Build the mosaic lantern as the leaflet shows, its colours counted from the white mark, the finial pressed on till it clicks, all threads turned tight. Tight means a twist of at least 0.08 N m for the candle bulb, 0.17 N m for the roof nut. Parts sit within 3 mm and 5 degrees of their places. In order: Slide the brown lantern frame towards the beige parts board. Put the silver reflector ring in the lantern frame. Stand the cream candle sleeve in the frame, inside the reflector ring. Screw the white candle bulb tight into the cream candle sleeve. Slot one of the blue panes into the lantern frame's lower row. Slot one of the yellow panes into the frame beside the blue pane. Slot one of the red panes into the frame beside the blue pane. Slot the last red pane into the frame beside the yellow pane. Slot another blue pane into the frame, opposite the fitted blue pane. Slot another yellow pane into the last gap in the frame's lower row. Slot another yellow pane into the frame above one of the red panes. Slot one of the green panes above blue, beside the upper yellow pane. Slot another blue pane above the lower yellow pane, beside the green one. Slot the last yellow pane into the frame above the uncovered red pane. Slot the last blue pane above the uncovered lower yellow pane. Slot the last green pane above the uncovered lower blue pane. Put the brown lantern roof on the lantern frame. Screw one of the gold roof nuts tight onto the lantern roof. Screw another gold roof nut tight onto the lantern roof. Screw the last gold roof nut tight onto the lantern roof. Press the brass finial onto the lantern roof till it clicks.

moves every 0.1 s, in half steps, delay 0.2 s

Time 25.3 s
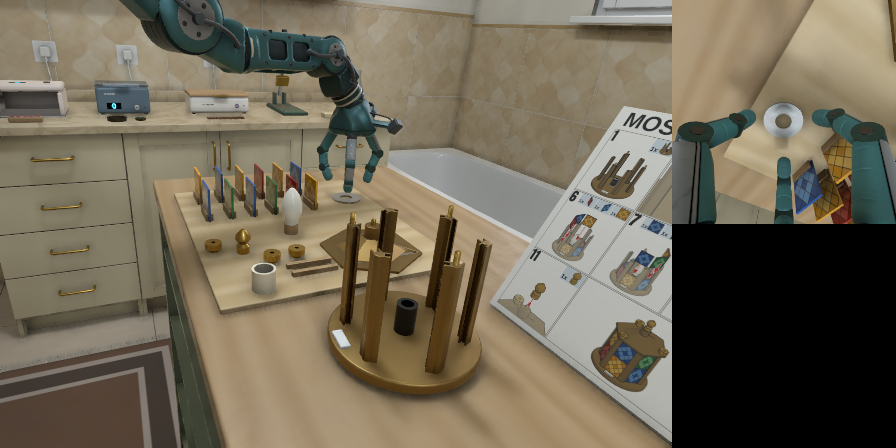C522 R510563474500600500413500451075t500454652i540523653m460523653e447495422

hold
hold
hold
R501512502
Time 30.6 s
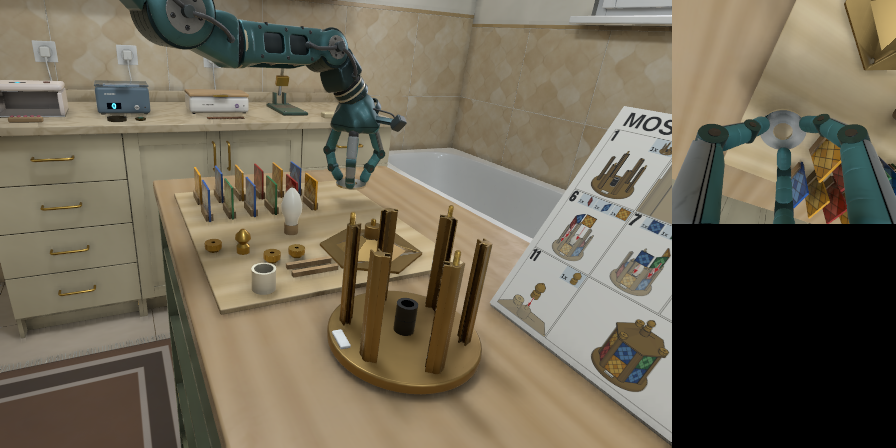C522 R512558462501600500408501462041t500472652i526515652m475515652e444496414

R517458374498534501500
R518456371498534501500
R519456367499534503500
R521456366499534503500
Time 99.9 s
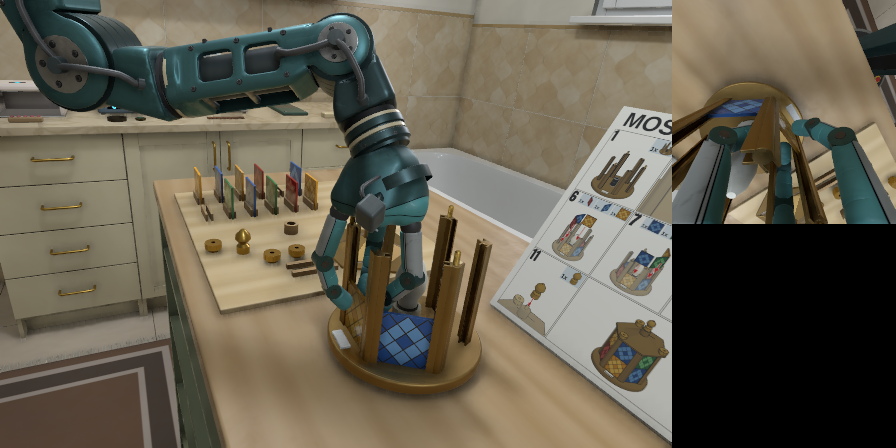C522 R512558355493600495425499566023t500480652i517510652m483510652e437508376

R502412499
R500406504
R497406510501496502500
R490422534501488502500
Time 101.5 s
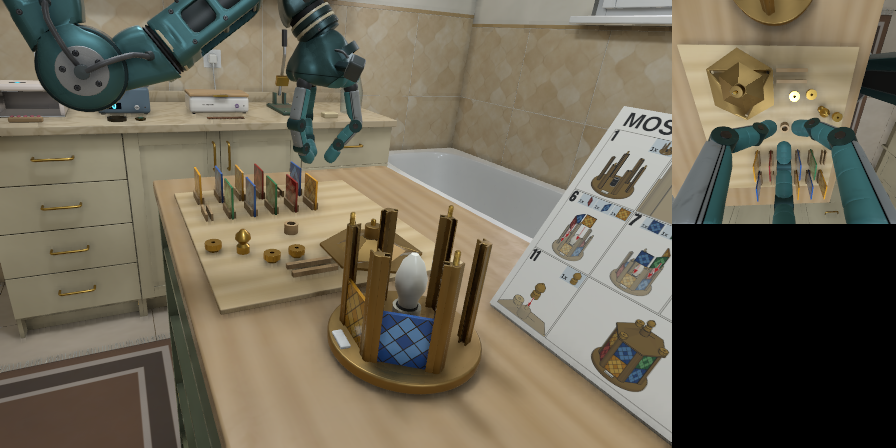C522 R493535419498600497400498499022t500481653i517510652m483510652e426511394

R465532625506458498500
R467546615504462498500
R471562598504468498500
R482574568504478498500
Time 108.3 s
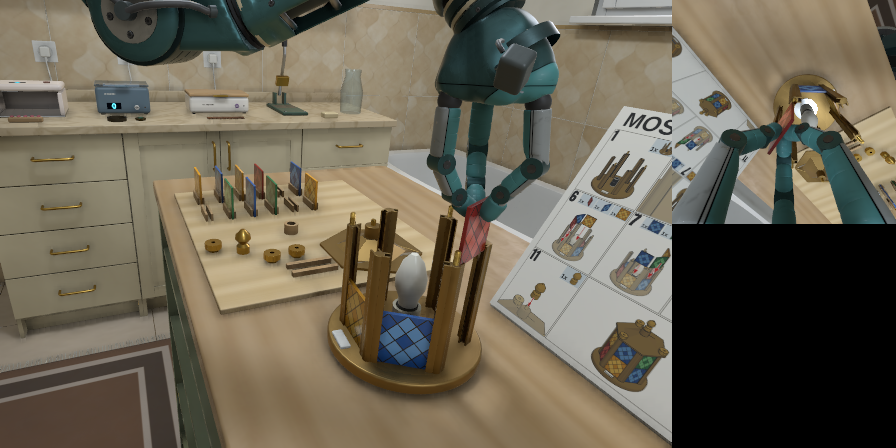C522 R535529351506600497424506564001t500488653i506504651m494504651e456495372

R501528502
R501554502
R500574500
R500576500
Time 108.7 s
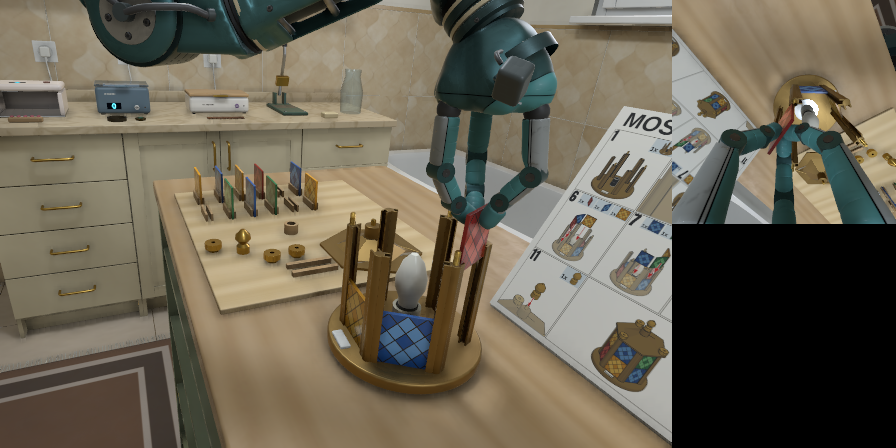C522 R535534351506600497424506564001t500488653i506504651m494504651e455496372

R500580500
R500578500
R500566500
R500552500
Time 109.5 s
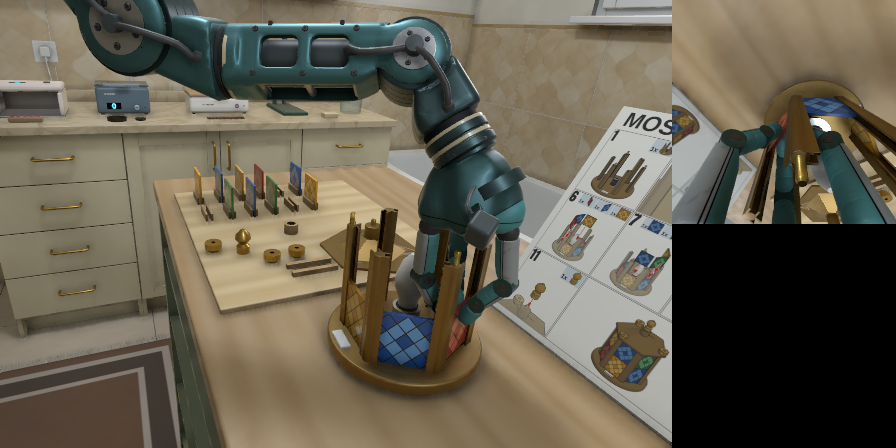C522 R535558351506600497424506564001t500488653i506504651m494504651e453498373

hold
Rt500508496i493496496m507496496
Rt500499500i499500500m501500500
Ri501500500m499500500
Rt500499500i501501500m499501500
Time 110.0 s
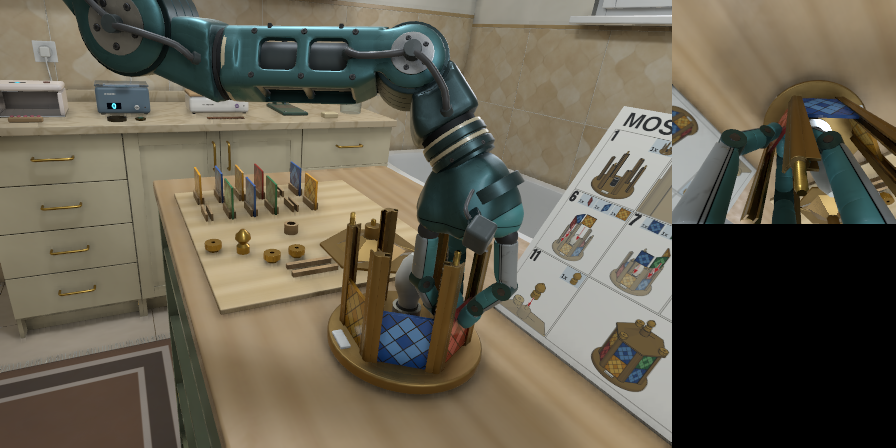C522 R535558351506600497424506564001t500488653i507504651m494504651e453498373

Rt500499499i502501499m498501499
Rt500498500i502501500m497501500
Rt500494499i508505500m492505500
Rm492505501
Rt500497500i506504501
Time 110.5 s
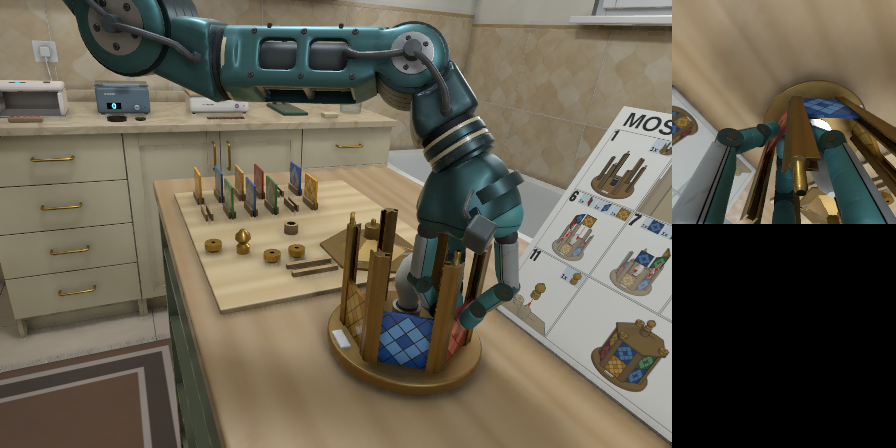C522 R535558351506600497424506564008t500485653i509505651m491505651e453498373

hold
R503486501t500501500
R503458501
R500430500
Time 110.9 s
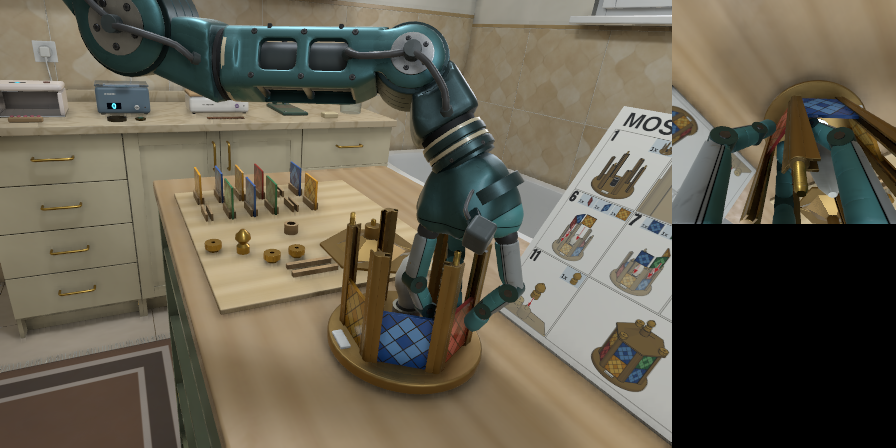C522 R535558351506600497424506564021t500480653i516509652m484509652e453498373

R500412500
R497404503
R496402510500498500500
R480420534500490500500
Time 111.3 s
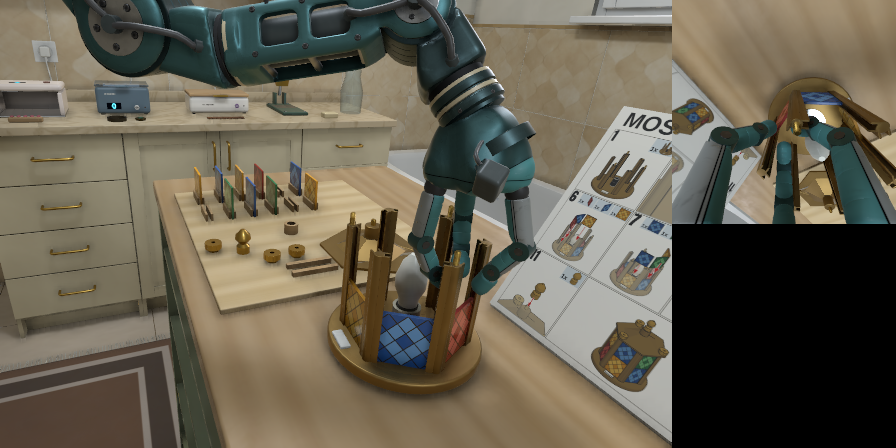C522 R535542351507600497424507564021t500481652i516509652m483510652e454497373

R460450571499480503500
R440480600500472504500
R431500617500470504500
R426512621500468504500
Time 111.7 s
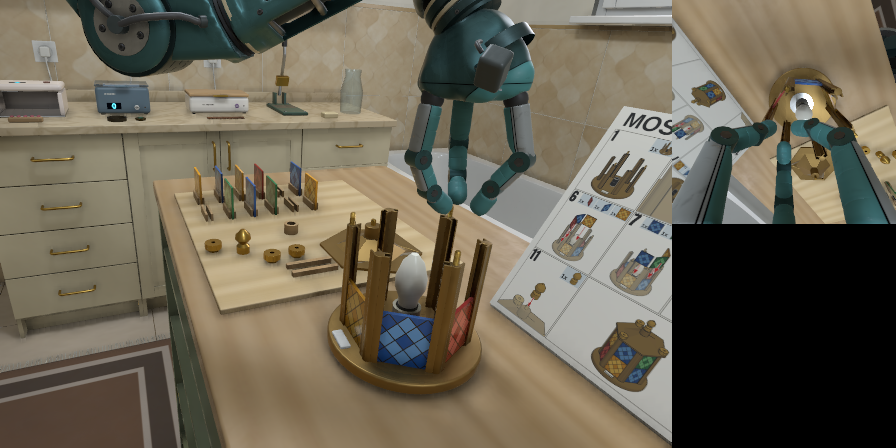C522 R530528361507600497418507557021t500481652i516509652m483510652e450501377

R427518623500466504500
R427522623500466504500
R429522622500466504500
R429522622500466504500
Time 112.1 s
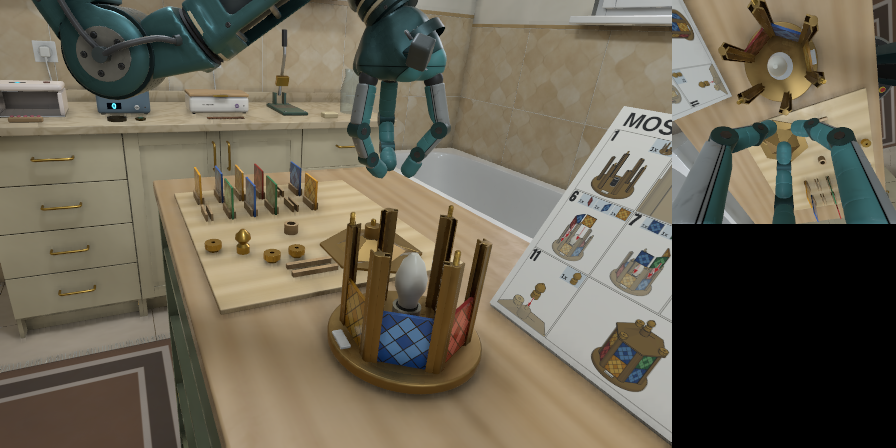C522 R515529385506600498407506536021t500481652i516509652m483510652e437507386

R427522623502466504500
R426522621502466504500
R428522620502466504500
R430520620502466504500
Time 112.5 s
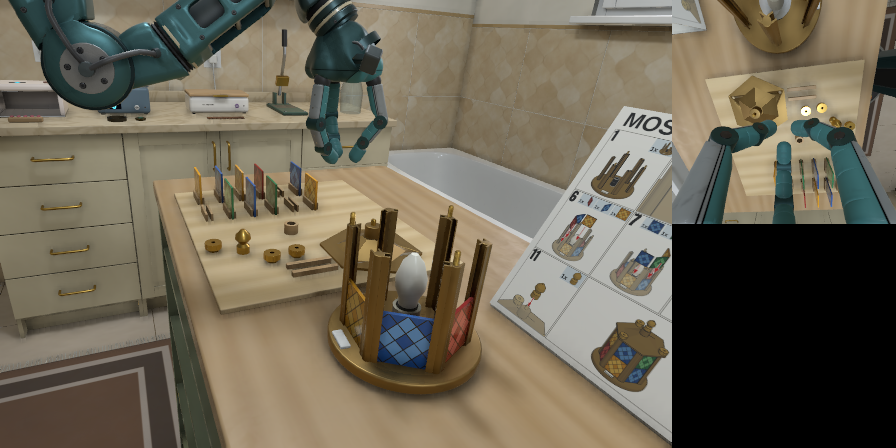C522 R500533410504600498401504513021t500481652i516509652m483510652e427511392

R430522620502468504500
R428522620502468504500
R428522620502466504500
R430524620502466504500
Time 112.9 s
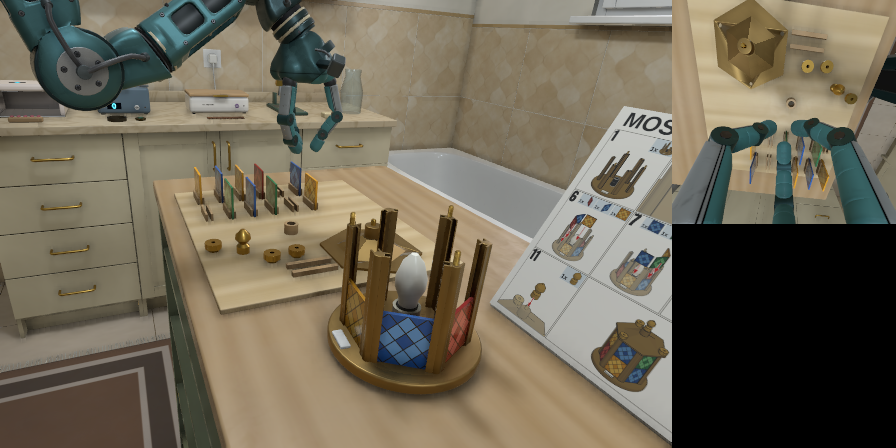C522 R486536435502600499401502490021t500481652i516509652m483510652e421511397

R432528619501468502500
R437540610503470501500
R444556596503474503500
R461570568503482503500
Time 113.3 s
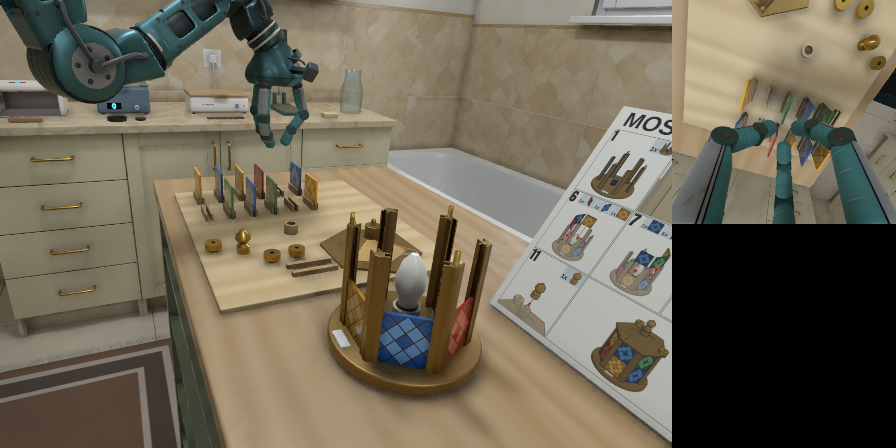C522 R471541460501600499406501466021t500481652i516509652m483510652e418510405

R481576534
R495568509502498499500
R501550497
R501528497
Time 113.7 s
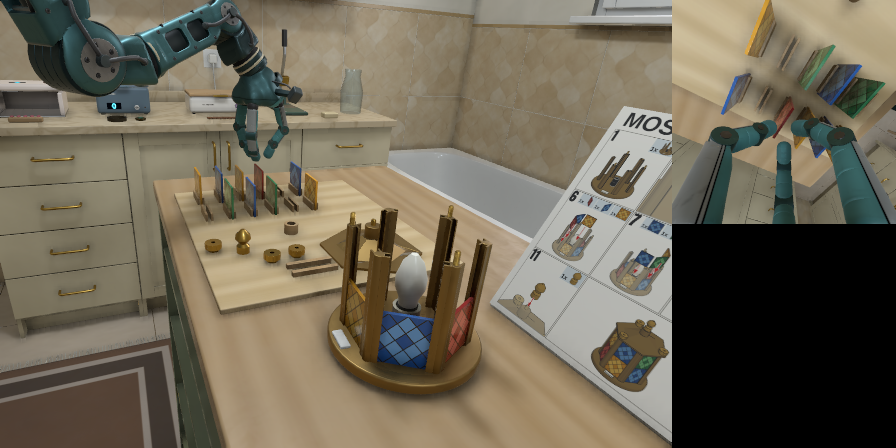C522 R464555472500600499410500456021t500481652i516509652m483510652e417509407

R502512499
hold
hold
hold
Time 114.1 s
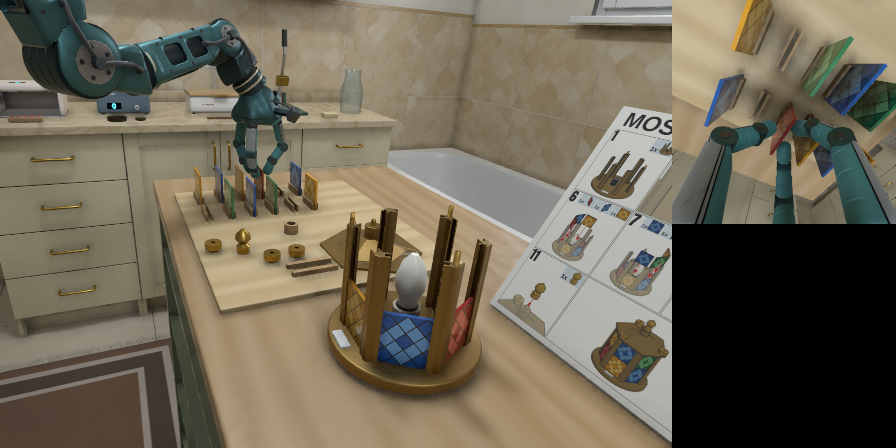C522 R464560471500600500410500456021t500481652i516509652m483510652e416510406

hold
Rt500505500i496498500m504498500
hold
Rt500505500i496498500
Rt500505500i496498500m504498500
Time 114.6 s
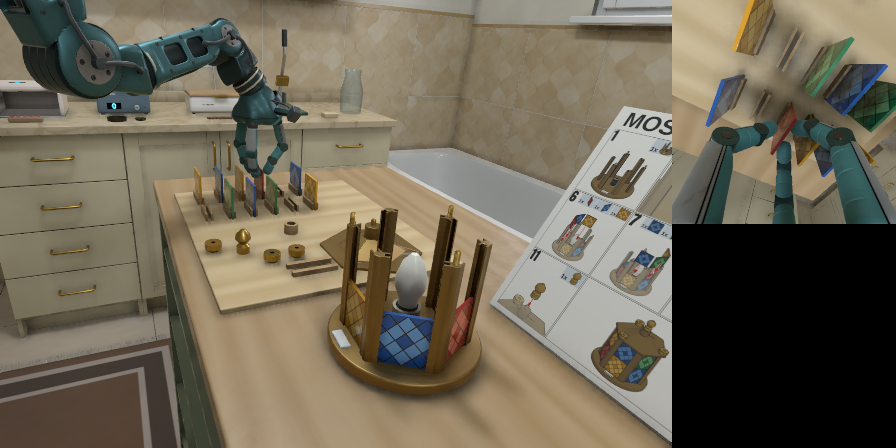C522 R464560471500600500410500456015t500485652i514508652m486508652e416510406

Rt500505500i496498500m504498500
Rt500505500i496498500m504498500
Rt500499500i500500499m504498500
Rt500499499i500500499m505497499
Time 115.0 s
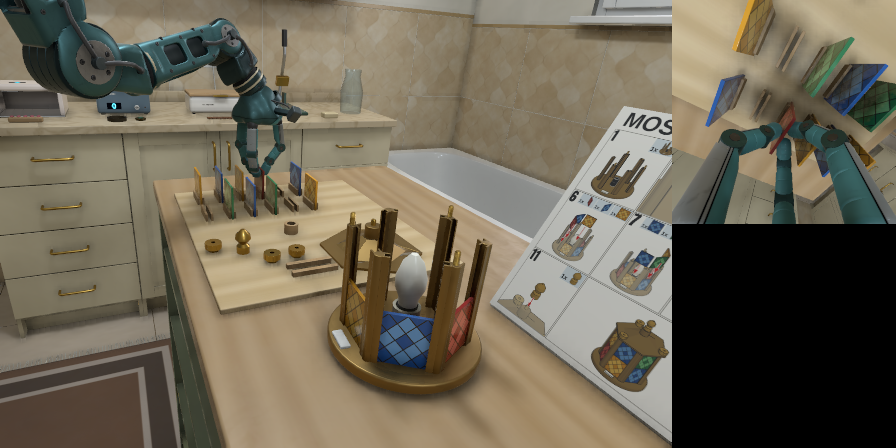C522 R464560471500600500410500456008t500489653i511506653m489507653e416510406

Rm505497499
Rt500505498i497498499m503498498
Rt500511496i491495495m507496495
Rt500515493i485492491m513492491
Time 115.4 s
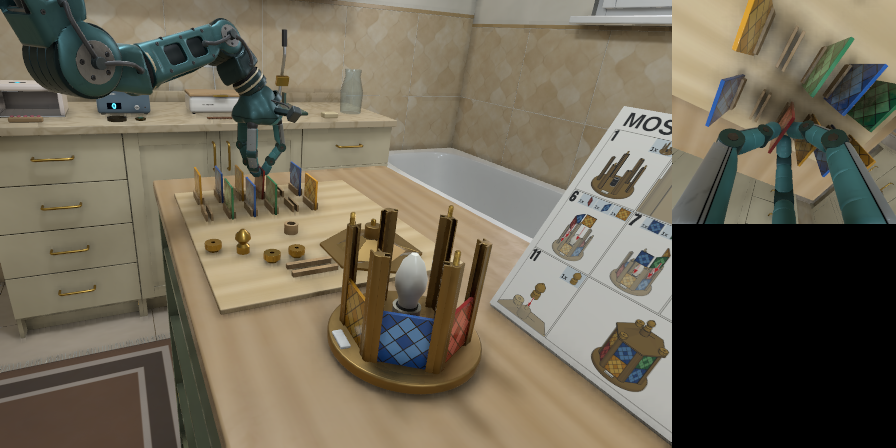C522 R464560471500600500410500456007t500487653i511506652m492505653e416510406

R500486500t500515492i486492491m514491490
R500454500i488493493
R508424488500504500500t500514493m512492492
R519408462500514500500i489493493m512492492
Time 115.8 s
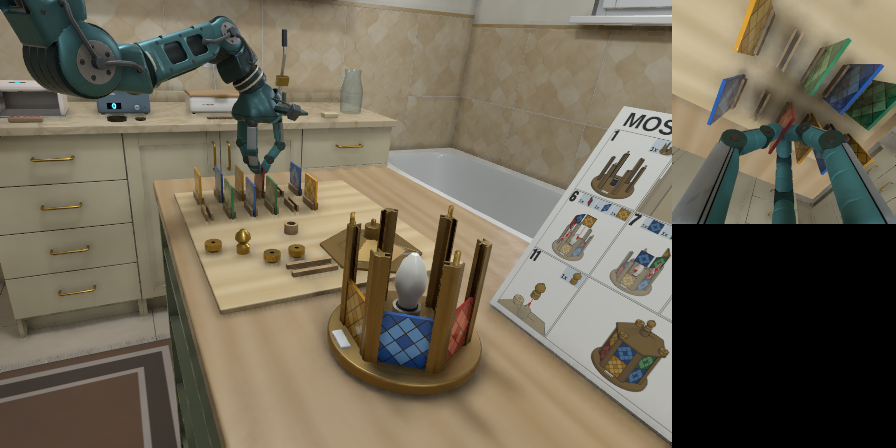C522 R464555471500600500410500456001t500489653i507504650m493504651e416510406

R534414430498524501500
R547430403498532501500i490493493m511492492
R554448385497538499500i490493493m511492492
R558458379497540499500i490493493m511491492
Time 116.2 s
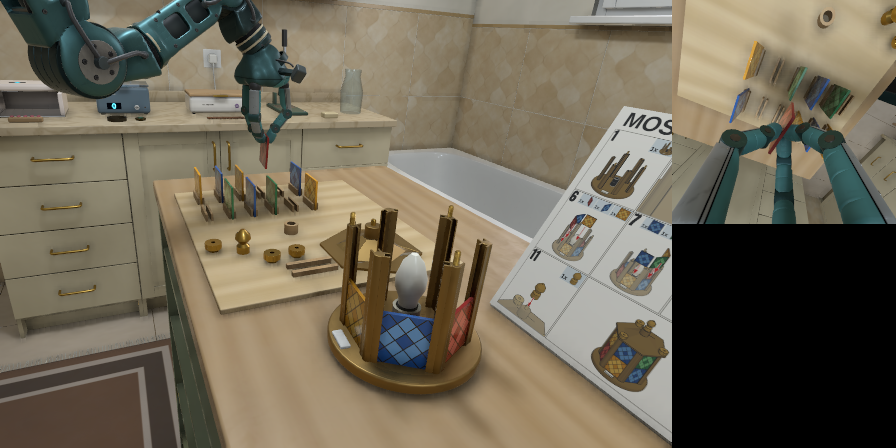C522 R470538459501600500405501470001t500488653i507504650m493504651e419510404

R559464376497542499500t500515492i490492493m511491492
R561464375497542497500i490492493m511491492
R561466375497540497500i490492493m510491492
R561468375497540497500i491492493m510491492
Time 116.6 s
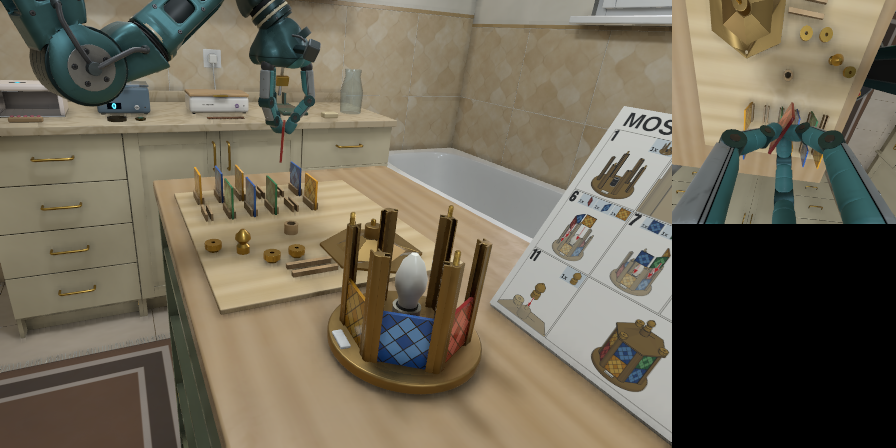C522 R482529434502600500400502499001t500489653i507504650m493504651e423511398

R563468375497542497500i491492494m510490493
R561468375497542497500i491492494m510490493
R561468375497540497500i491492494m510490493
R561470375498540496500i491491494m510490493
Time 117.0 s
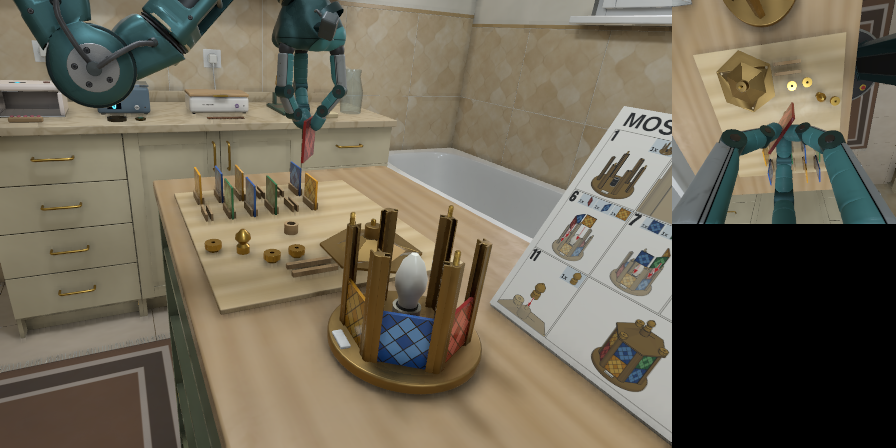C522 R495522408503600498404504527001t500489653i507504650m494504651e430509393

R561474375498540496500i491491494m509490493
R559480376498542496500i491491494m509490493
R554500389498536496500i491491493m509489492
R542528413499528498500i491491493m509489493
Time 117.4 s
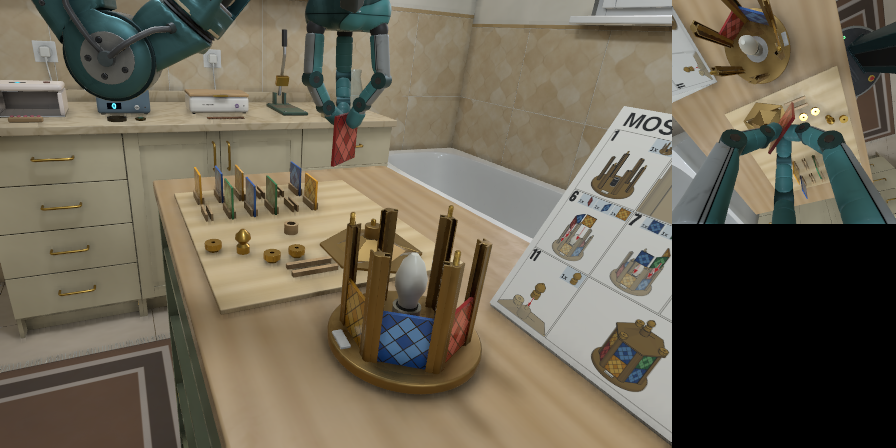C522 R507516383504600497416505553001t500488653i507504651m493504651e441505386

R525546446499518498500i491491493m509489493
R512548478i492491494m509489493
R503540497497502499500i492491494m509489493
R499526503i492491494m508489493
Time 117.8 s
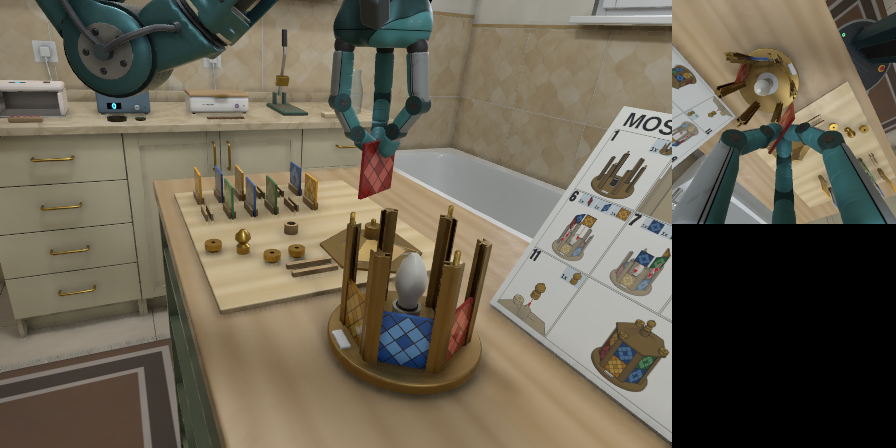C522 R513523370505600497424506565001t500488653i507504651m493504651e442505381

Ri492491494m508489493
R500506500i492491494m508489493
Ri492490494m508489493
Ri492490494m508489493
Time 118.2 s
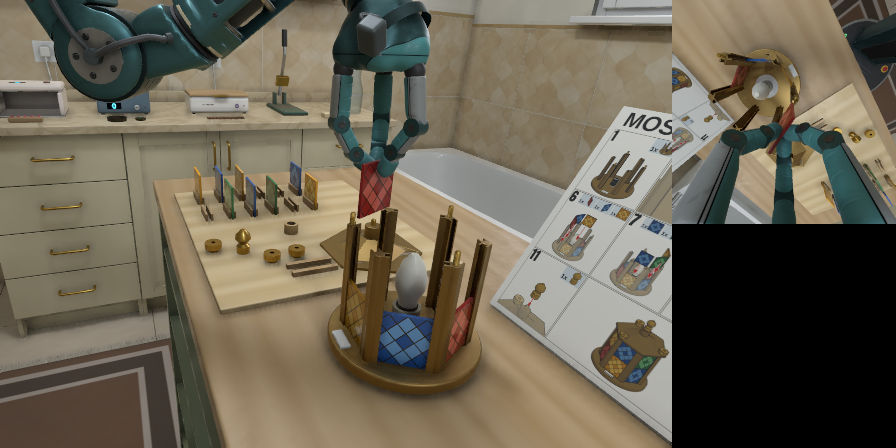C522 R513526370505600496424507565001t500488653i507504651m493504651e441506381

Rt500516491i493490493m508489493
Ri493490493m507489493
Ri493490494m507488493
Ri493490494m507488493
Ri493490494m507488493
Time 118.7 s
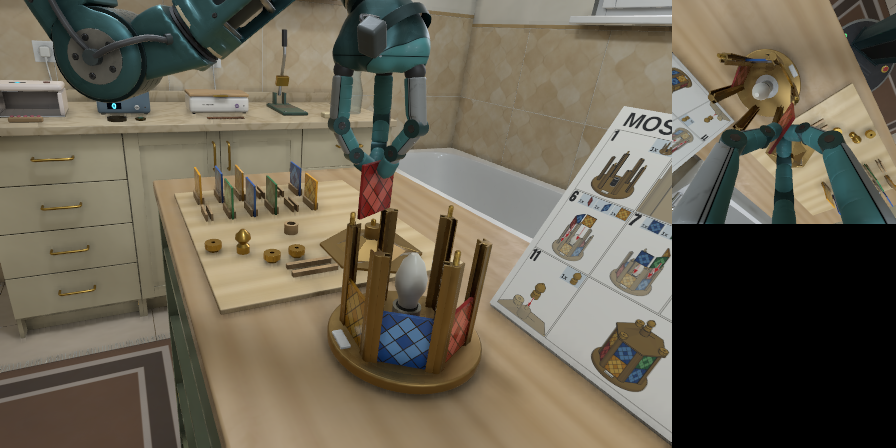C522 R513526370505600496424507565001t500489653i507504650m493504651e441506381

R499502503i493490494m507488493
R496504506496500502500i493490494m507488493
R496506506i493490494m506488493
R497510503i494490494m506488494
R500514500i494490495m506488494
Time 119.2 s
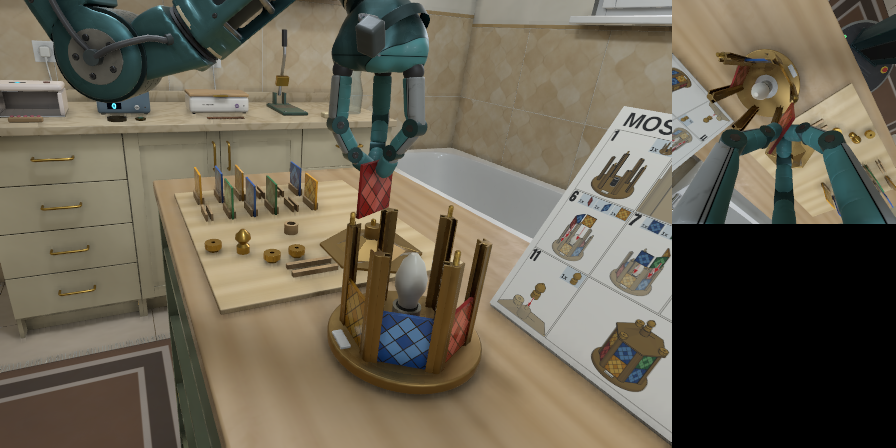C522 R512526371504600494424507565001t500489653i507504650m493504651e440506382

R500518500i494490495m506488494
R500514500i494490495m506488494
R500508500i494490494m506488494
Rt500514493i488493492m514492491
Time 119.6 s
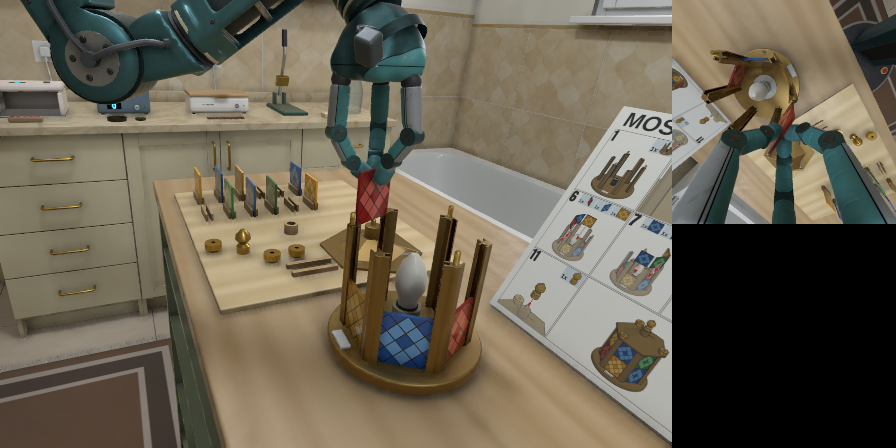C522 R512529371504600494424507565001t500489653i507504650m493504651e439507382

hold
hold
R500534500
R500568500
R498592501
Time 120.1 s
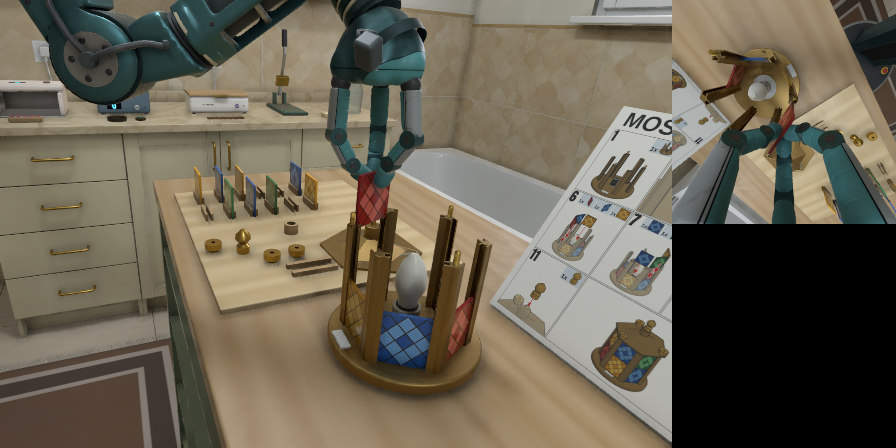C522 R513531371504600494424507565001t500488653i507504650m494504651e438507382

R500594500
R500592500
R500582500499500498500
R500560500
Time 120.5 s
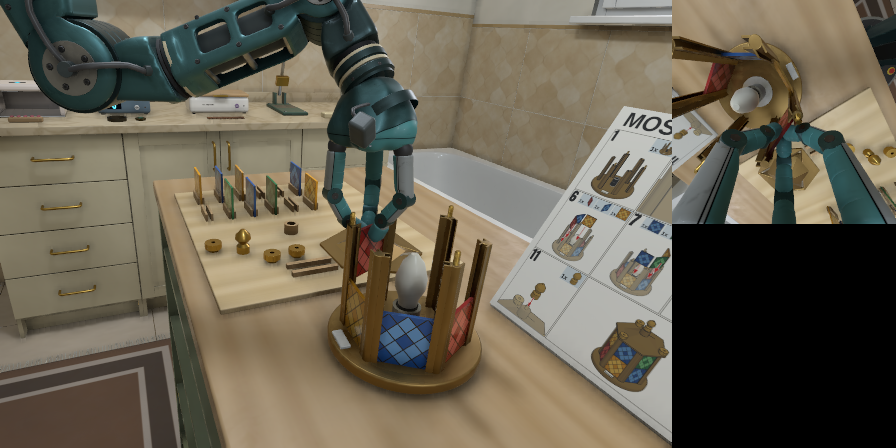C522 R512549371504600494424507565001t500488653i506504650m494504651e433509382

R500536500
R500516500
hold
hold
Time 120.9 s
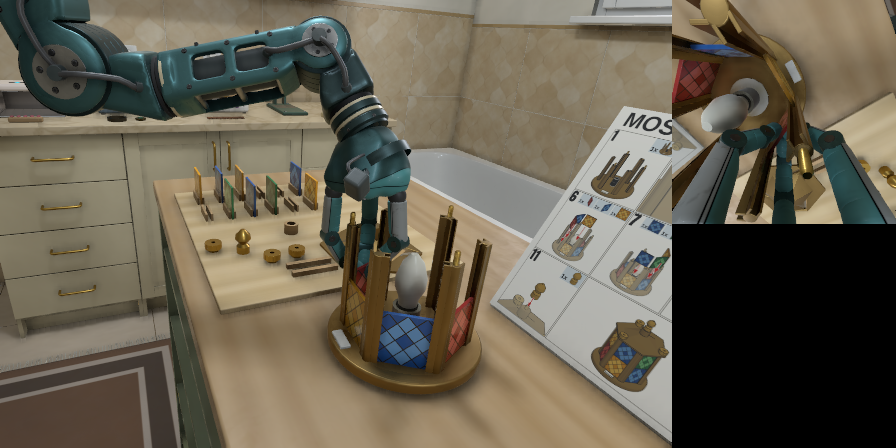C522 R513558371504600494424508565001t500488653i506504650m494504651e431510382

R500504500t500507497i494496497m507496496
Rt500499500i499500500m501500500
Ri501500500m499500500
Rt500499500i501501500m499501500
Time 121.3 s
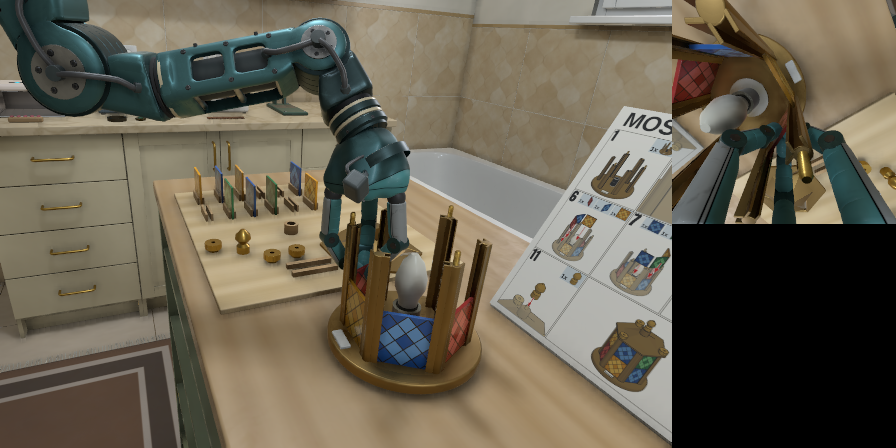C522 R513558371505600494424508565002t500487653i507504651m493504651e431510382

Rt500499499i502501499m498501499
Rt500498500i503502500m497501500
Rt500494499i508505501m492505500
Rm492504501
Rt500497499
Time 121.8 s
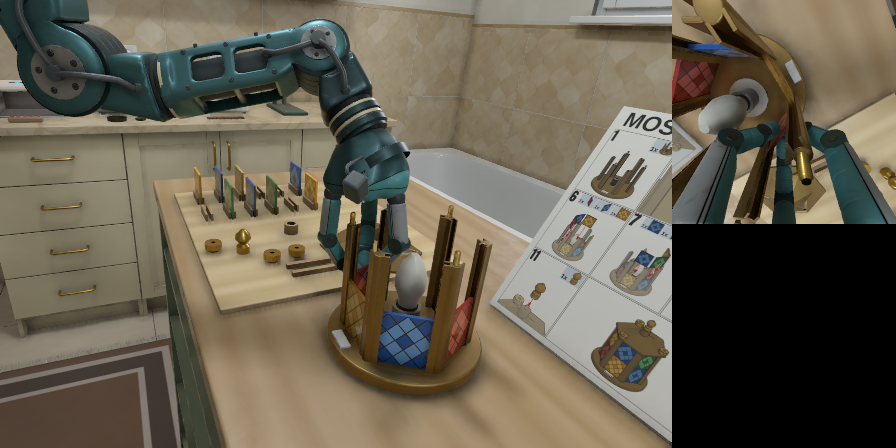C522 R512558371504600494424508565008t500485653i509505650m491505651e431510382

Ri502501501m497502501
R501486502t500501500
R501456502i501500501
R500424500
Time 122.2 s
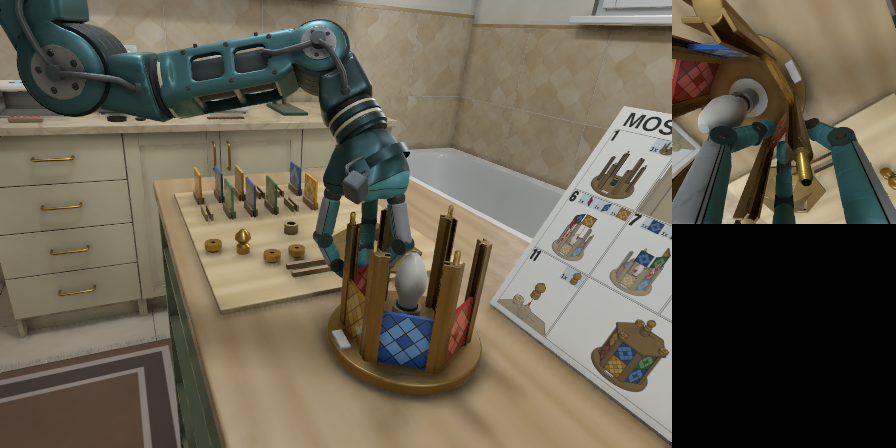C522 R512558371504600494424508565021t500480652i516509652m484509652e431510382

R500408500
R498402505501498502500
R492404512501496502500
R474424537503486503500
